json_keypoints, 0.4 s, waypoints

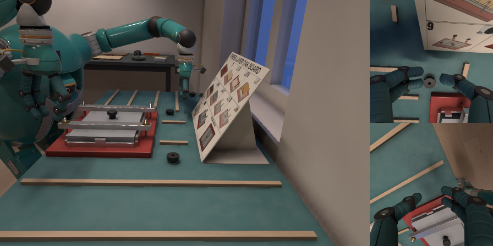R 468 -380 983, 0 -1 -100, -100 5 0, 36, tips 0 -27 145, 12 26 147, -12 26 147. L 591 171 894, 0 -1 -100, 38 -92 1, 26, tips 0 22 130, 12 -21 131, -12 -21 131. Base. Camera 927 -777 1178, -31 88 -36, 94 34 4
{"right": {"points": [467.9, -378.8, 1102.8, 496.1, -381.6, 982.9, 440.4, -378.6, 982.7], "thumb": [0.0, -26.8, 145.1], "index": [11.5, 25.9, 146.8], "middle": [-11.5, 26.2, 146.5]}, "left": {"points": [590.2, 172.2, 1014.1, 599.5, 150.1, 894.3, 581.9, 192.5, 893.9], "thumb": [0.0, 22.3, 129.8], "index": [11.5, -20.7, 130.6], "middle": [-11.5, -20.8, 130.7]}, "base": [0.0, 0.0, 0.000]}

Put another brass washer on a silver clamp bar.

{"right": {"points": [468.0, -378.5, 1102.7, 496.3, -381.5, 982.9, 440.5, -378.5, 982.6], "thumb": [0.0, -26.2, 145.1], "index": [11.5, 25.5, 146.8], "middle": [-11.5, 25.5, 146.4]}, "left": {"points": [596.6, 312.1, 996.6, 605.8, 290.2, 876.7, 588.0, 333.0, 876.5], "thumb": [0.0, 23.0, 129.8], "index": [11.5, -20.8, 130.5], "middle": [-11.5, -21.4, 130.6]}, "base": [0.0, -0.3, 0.000]}
